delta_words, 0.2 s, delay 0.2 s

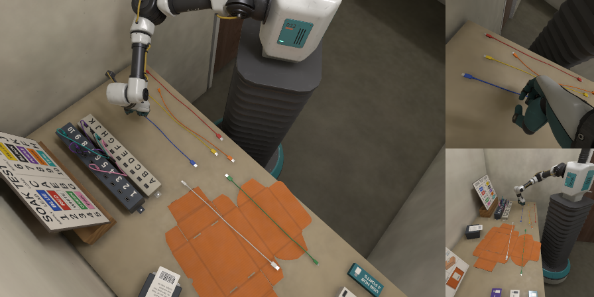R -242 1167 661, -30 95 -8, 79 30 54, 3, tips 18 34 106, 18 61 108, 7 43 74, -10 40 66, -22 39 60. Base. Camera 2041, 10 91 40, 99 -11 0

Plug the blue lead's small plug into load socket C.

R left 57 up 8 away 85 tipaway 15 ccw 7 tipright 2 open 1t500500500m500500500r500500500l500500500
